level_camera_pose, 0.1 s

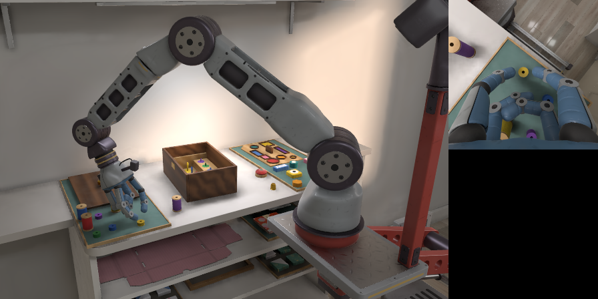R -248 562 1001, 41 90 -16, -37 0 -93, 27, tips 18 -20 147, 18 23 147, -18 -20 97, -18 9 126. Base. Camera 601, 0 35 94, 100 0 0
R438641500541590484463500407027t500500500i500500500m500500500r500500500 B500500500

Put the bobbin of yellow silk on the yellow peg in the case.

Rt500501500m500498500r500505496
